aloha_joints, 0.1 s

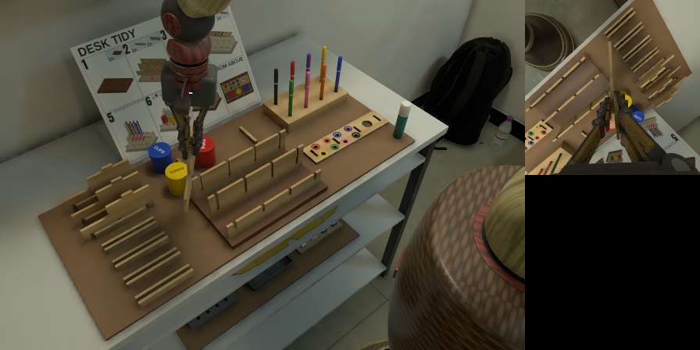R joints -2 21 33 86 6 34 56, 642 33 977, 9 6 -99, 86 51 11, 5. Torso joints 309. Base. Camera 182 521 1604, 35 -58 -74, -86 -51 -1
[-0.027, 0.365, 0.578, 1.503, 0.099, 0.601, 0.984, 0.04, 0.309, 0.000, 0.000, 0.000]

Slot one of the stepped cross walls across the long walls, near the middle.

[0.046, 0.324, 0.604, 1.539, 0.175, 0.598, 0.587, 0.00, 0.309, 0.000, 0.000, 0.000]
